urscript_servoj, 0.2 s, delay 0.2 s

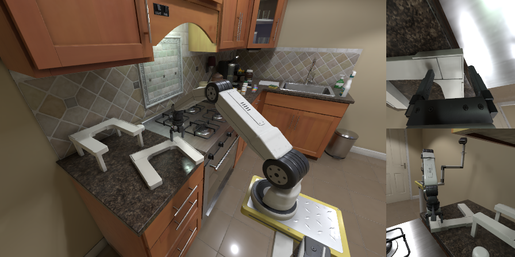R joints 22 57 67 5 57 -5, 655 -200 41, 2 8 -100, -33 -94 -8, 68. Camera 158 404 557, 46 -73 -50, -84 -54 0
servoj([0.3775, 0.9925, 1.1640, 0.0956, 0.9985, -0.0916])
rq_move(1)

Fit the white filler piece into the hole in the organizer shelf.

servoj([0.3771, 0.9231, 1.1645, 0.0917, 1.0669, -0.0837])
